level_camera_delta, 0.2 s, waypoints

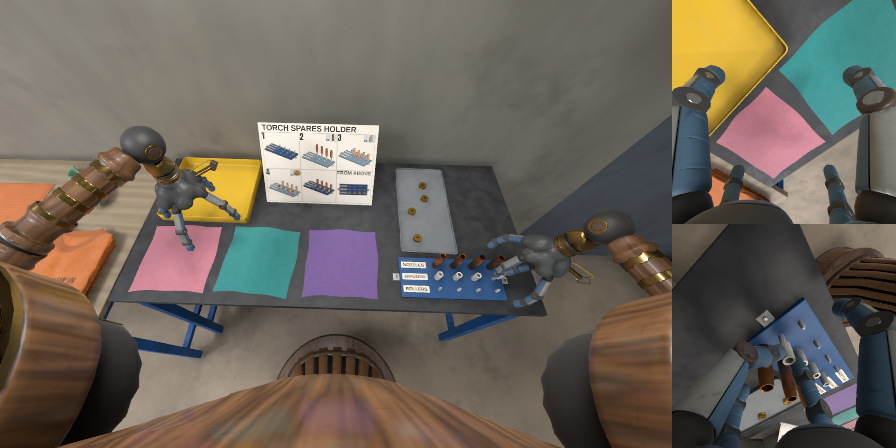R 535 775 288, -29 96 -2, -95 -30 -10, 14, tips 0 -10 178, 96 0 181, 3 23 185, -96 0 181. L -424 680 441, 0 100 0, 100 0 -3, 195, tips 0 110 179, 110 0 179, 0 -110 179, -110 0 179. Base. Camera 848, 0 86 51, 100 0 0

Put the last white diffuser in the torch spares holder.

R498502500500500500486t500503499i500500500m500495498r500500500 L500500500500500500500 B500500500
